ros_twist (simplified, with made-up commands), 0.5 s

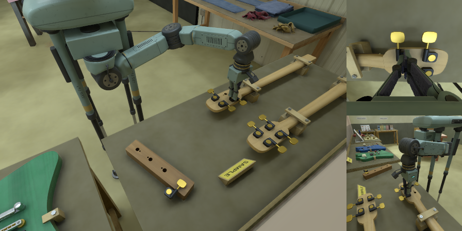R 535 486 101, 1 2 -100, 10 -100 -2, 0. Base. Camera 1001 -51 665, -62 30 -73, 45 89 -1

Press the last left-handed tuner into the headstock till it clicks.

twist: {linear: {x: 0.026, y: -0.043, z: 0.115}, angular: {x: 0.13, y: -0.09, z: -0.17}}
gripper: {position: 0.039}
cmd_vel: {linear: {x: 0.000, y: 0.000}, angular: {z: 0.000}}
